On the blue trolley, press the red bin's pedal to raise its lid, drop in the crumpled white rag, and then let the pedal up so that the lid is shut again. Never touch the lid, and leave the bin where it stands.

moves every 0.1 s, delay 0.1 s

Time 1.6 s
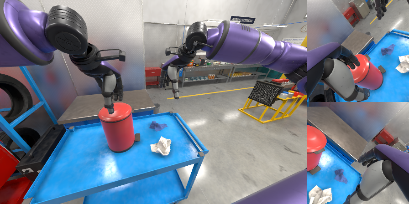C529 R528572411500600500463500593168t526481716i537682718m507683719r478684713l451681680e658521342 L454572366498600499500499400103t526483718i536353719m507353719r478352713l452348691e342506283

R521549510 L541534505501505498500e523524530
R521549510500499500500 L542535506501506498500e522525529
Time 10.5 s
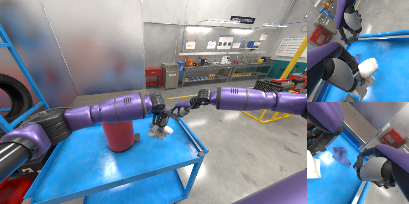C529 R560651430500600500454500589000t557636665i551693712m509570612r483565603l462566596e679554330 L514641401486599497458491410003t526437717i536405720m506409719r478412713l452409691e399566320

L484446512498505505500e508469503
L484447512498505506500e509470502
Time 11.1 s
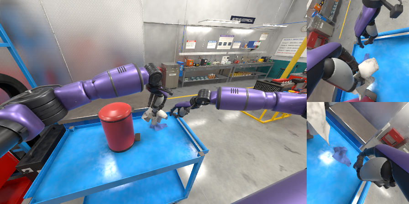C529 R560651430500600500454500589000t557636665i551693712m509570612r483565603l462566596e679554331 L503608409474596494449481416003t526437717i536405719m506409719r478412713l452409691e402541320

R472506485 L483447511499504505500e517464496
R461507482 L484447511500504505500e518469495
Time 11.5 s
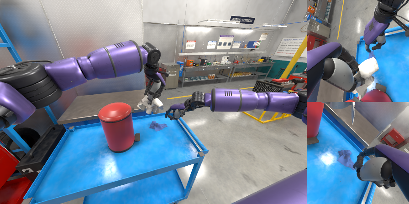C529 R544654423500600500454500589000t557636665i551693712m509570612r483565603l462566596e671555338 L495586415465594493446474420003t526437717i536405719m506409719r478412713l452409691e408523316

R452508477 L484448511500504505500e530482496
R453509477 L485450510500504505500e534486496
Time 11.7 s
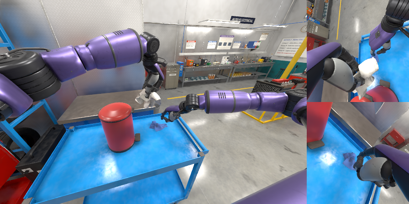C529 R534656418500600500454500589000t557636665i551693712m509570612r483565603l462566596e664556344 L491574418462592493444471422003t526437717i536406719m506409719r478412713l452409691e412516315

R453509478 L487458508501504505500e534489497
R452509477 L490469505501503504500e532494498
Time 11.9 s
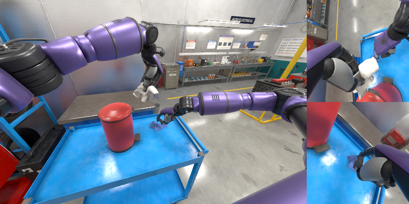C529 R523658414500600500454500589000t557636665i551693712m509570612r483565603l462566596e657557350 L487564420459591494442469425003t526437717i536406719m506409719r478412713l452409691e417512313

R452508477 L494483502501501503500
R453508478 L497493500
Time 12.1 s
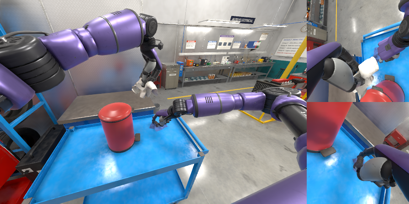C529 R513660409500600500454500589000t557636665i551693712m509570612r483565603l462566596e648559355 L486560421458590494442468425003t527437717i536406719m506409719r478412713l452409691e419510313

R453512479
R454516479
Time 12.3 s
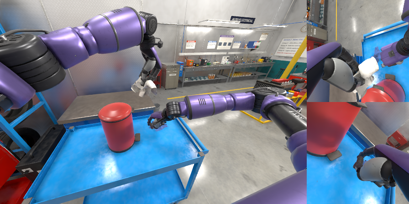C529 R503662405501600500454500589000t557636665i551693712m509570612r483565603l462566596e639561360 L485559421457590494442468425003t527437717i536406719m506409719r478412713l452409691e420510312

R459520481e458517517 L501500497501500501500
R467523484e462517513
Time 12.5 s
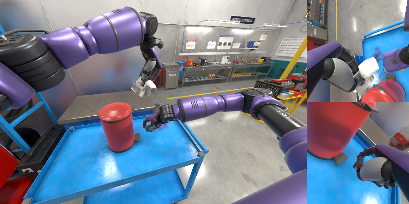C529 R494667401501600499454501589000t557636665i551692712m509570612r483565603l462566596e630564363 L485560421457590495442468425003t527437717i536406719m506409719r478412713l452409691e420510312

R475526489501499502500 L501499497
R481530490
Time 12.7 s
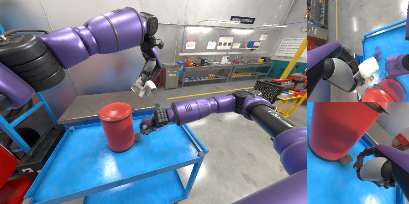C529 R487672399501600500454501589000t557636665i551693712m509570612r483565603l462566596e623567365 L486560421457590495442468425003t527437717i536406719m506409719r478412713l452409691e420510313

R486529494
R491524496
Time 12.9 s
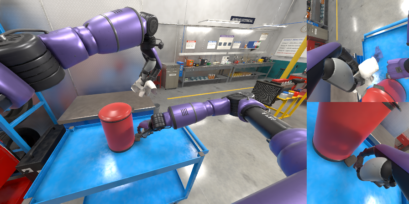C529 R484679397501600500453501589000t557636665i551693712m509570612r483565603l462566596e619572366 L486560421457590495442468425003t527437717i536406719m506409719r478412713l452409691e419510312

R495516497
hold
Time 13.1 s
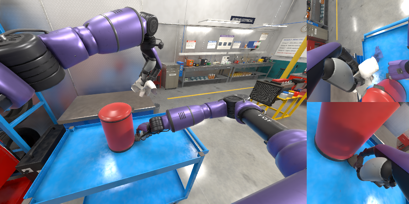C529 R482683397500600500453501588000t557636665i551693712m509570612r483565603l462566596e618575366 L485560421457590495442468425003t527437717i536406719m506409719r478412713l452409691e420510312

hold
hold
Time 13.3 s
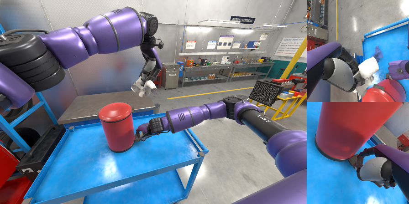C529 R482683397500600500453500588000t557636665i551693712m509570612r483565603l462566596e618575366 L486560421457590495442468425003t527437717i536406719m506409719r478412713l452409691e419510312

hold
hold
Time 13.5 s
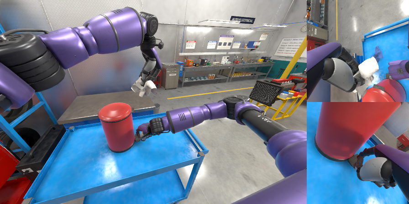C529 R482683397499600500453499588000t557636665i551693712m509570612r483565603l462566596e618575366 L485560421456590495442468425003t527437717i536406719m506409719r478412713l452409691e419510312

hold
R501500499
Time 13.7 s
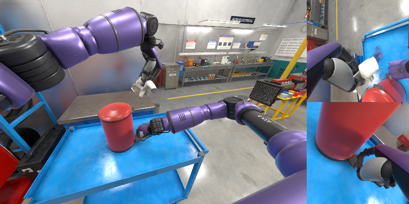C529 R482683397499600500453499588000t557636665i551693712m509570612r483565603l462566596e619575366 L485560421457590495442468425003t527437717i536406719m506409719r478412713l452409691e419510312

hold
hold
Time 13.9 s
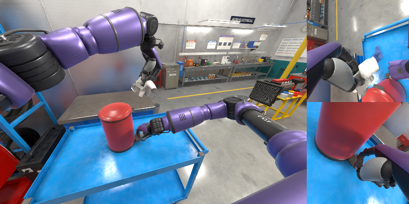C529 R482684397499600500453499588000t557636665i551693712m509570612r483565603l462566596e619575366 L485560421457590495442468425003t527437717i536406719m506409719r478412713l452409691e419510312

hold
R501500498
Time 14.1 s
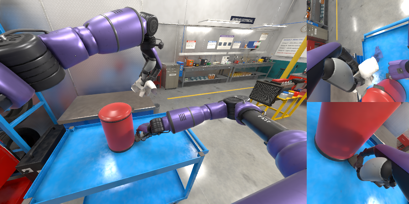C529 R482684397499600500453499588000t557636665i551693712m509570612r483565603l462566596e619575366 L485560421456590495442468425003t527437717i536406719m506409719r478412713l452409691e419510312

R501503498
R501509498500500499500
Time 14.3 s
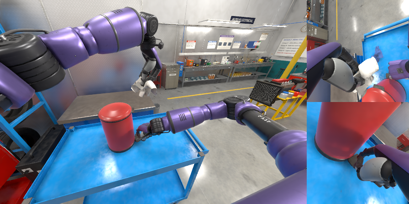C529 R483684397499600500453499588000t557636665i551693712m509570612r483565603l462566596e619576366 L485560421457590495442468425003t527437717i536406719m506409719r478412713l452409691e419510312

R501513498
R501512498
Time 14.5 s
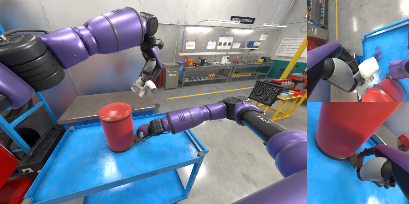C529 R483687397500600500453500588000t557636665i551693712m509570612r483565603l462566596e618577366 L486560421457590495442468425003t527437717i536406719m506409719r478412713l452409691e419510312

R500510498
R500509498
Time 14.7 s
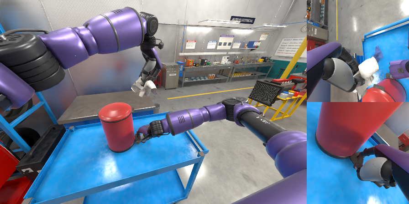C529 R483689397500600500453500588000t557636665i550692712m509570612r483565603l462566596e618578365 L485560421457590495442468425003t527437717i536406719m506409719r478412713l452409691e419510312

R501510498
R501513498
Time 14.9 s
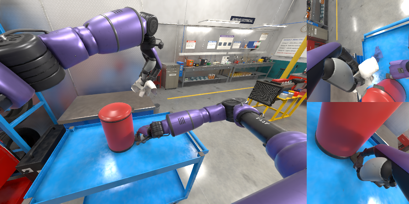C529 R482690397499600502453498588000t557636665i550692712m509570612r483565603l462566596e618580365 L485559421457590495442468425003t527437717i536406719m506409719r478412713l452409691e419510313

R501516498
R501519499
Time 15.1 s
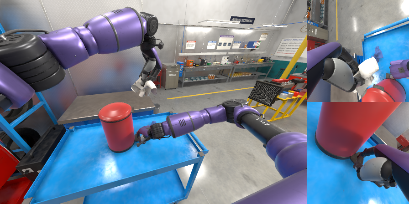C529 R482691397497600504454495588000t557636665i549692712m509570612r483565603l462566596e619582365 L485560421456590495442468425003t527437717i536406719m506409719r478412713l452409691e419510313

R502521499
R502522499
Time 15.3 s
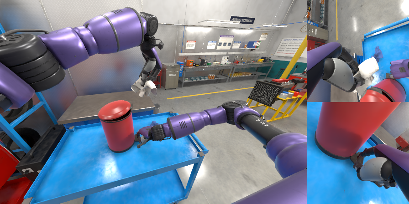C529 R482693398495600505454493588000t557636665i549691712m509570612r483565603l462566596e619583364 L485560421456590495442468425003t527437717i536406719m506409719r478412713l452409691e419510313

R502522499i502501500
R502522499i502501500
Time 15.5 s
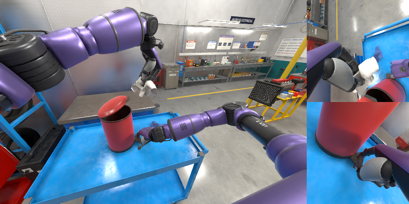C529 R482695398494600506454492588000t557636665i549692712m509570612r483565603l462566596e619585364 L485559421456590495442468425003t527437717i536406719m506409719r478412713l452409691e419510313

R502520499
Ri502501500
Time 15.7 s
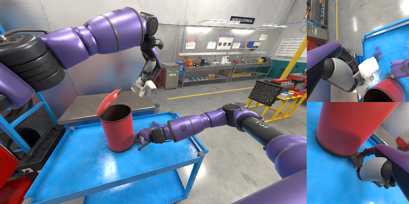C529 R482697397494600506454492588000t557636665i550693712m509570612r483565603l462566596e619586364 L485560421456590495442468425003t527437717i536406719m506409719r478412713l452409691e419510313

hold
hold
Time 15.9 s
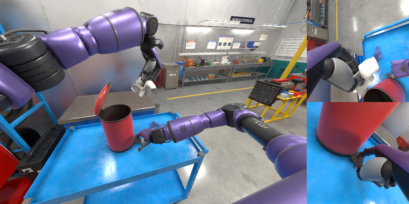C529 R482698397496600505454494588000t557636665i551693712m509570612r483565603l462566596e619586363 L485560421456590495442468425003t527437717i536406719m506409719r478412713l452409691e419510313

R501508499i501499500
R501508499
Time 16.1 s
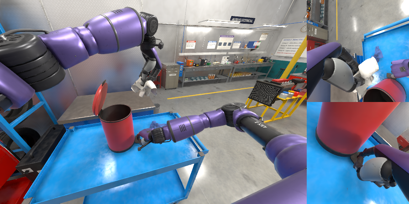C529 R482698397496600504454494588000t557636665i551693712m509570612r483565603l462566596e619586364 L485560421457590495442468425003t527437717i536406719m506409719r478412713l452409691e419510313

hold
Ri501498501
L493502499
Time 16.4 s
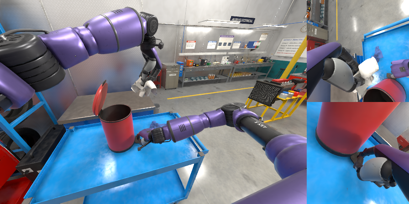C529 R482698397496600504454494588000t557636665i551693712m509570612r483565603l462566596e619586364 L485560421456590495442468425003t527437717i536406719m506409719r478412713l452409691e419510313

L482505498
Ri500498501 L467509498
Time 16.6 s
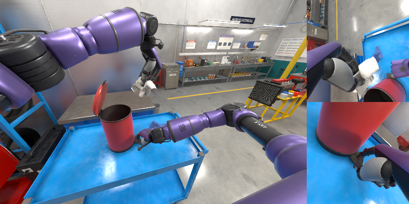C529 R482698397496600504454494588000t557636665i552694712m509570612r483565603l462566596e618586364 L482561421456590496443468425003t527437717i536406719m506409719r478412713l452409691e415510313

L453513498499501499500
Ri499497501 L446516497e461517504
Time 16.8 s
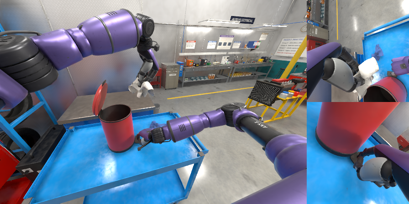C529 R482698397496600504454494588000t557636665i551693712m509570612r483565603l462566596e618586364 L476562421456590497442469425003t527437717i536406719m506409719r478412713l452409691e404512313

L446516497e463516501
L449517497e467519500
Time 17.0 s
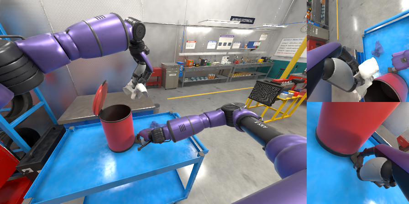C529 R482698397496600504454494588000t557636665i550693712m509570612r483565603l462566596e619586364 L464566420456590497441469425003t527437717i536406719m506409719r478412713l452409691e392514312

L451520497e470522500
L455524498e476523501
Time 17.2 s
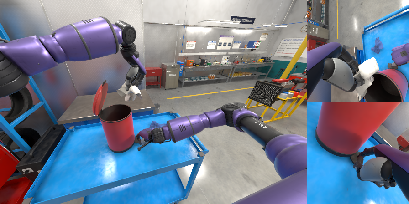C529 R482698397496600504454494588000t557636665i550693712m509570612r483565603l462566596e618586364 L453570420457590498441470425003t527437717i536406719m506409719r478412713l452409691e381516310

Ri500497502 L463526499
Ri500497502 L473529498
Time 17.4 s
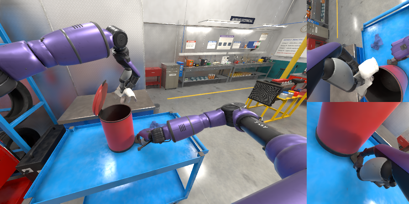C529 R482698397496600504454494588000t557636665i550693712m509570612r483565603l462566596e619586364 L444576419457590497441469425003t527437717i536406719m506409719r478412713l452409691e374520309

L480532498498500500500
Ri501497501 L484531498
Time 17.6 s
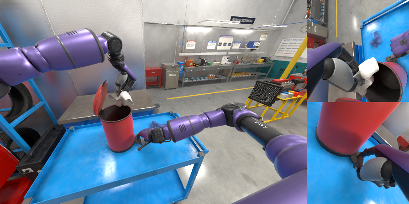C529 R482698397496600504454494588000t557636665i550693713m509570612r483565603l462566596e619586364 L439582419457590496441469425003t527437717i536406719m506409719r478412713l452409691e369525308

Ri501497501 L485525498e499518505
L491516498
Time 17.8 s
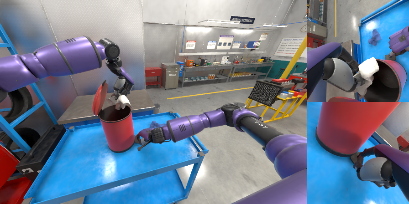C529 R482698397496600504454494588000t557636665i550692713m509570612r483565603l462566596e619586364 L435589418457590496441469426003t527437717i536406719m506409719r478412713l452409691e366527307

L497506499499500500500
Ri500498500
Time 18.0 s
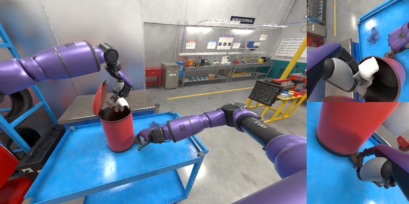C529 R482698398496600504454494588000t557636665i551692713m509570612r483565603l462566596e619586364 L433592418457590495441468426003t527437717i536406719m506409719r478412713l452409691e365528307

hold
hold
